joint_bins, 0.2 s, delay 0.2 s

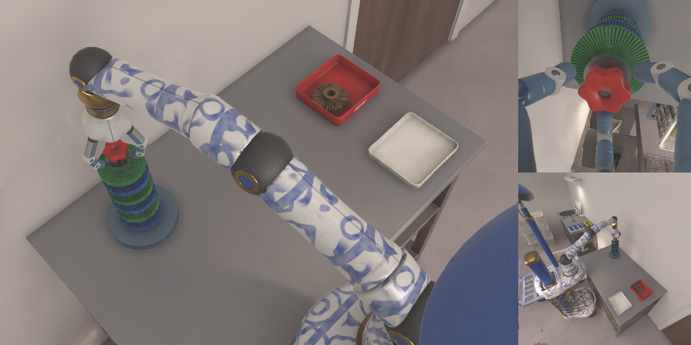R joints -7 56 13 37 -11 81 -142, 703 123 289, 12 2 -99, -91 40 -11, 63, tips 0 -39 147, 34 20 147, -35 20 146. Torso joints 592. Base. Camera -2 368 1232, 41 -36 -84, -70 -71 -3

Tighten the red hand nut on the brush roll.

128 128 128 128 128 128 128 96 128 130 128 127 127 128 130 127 128 128 128 128 128
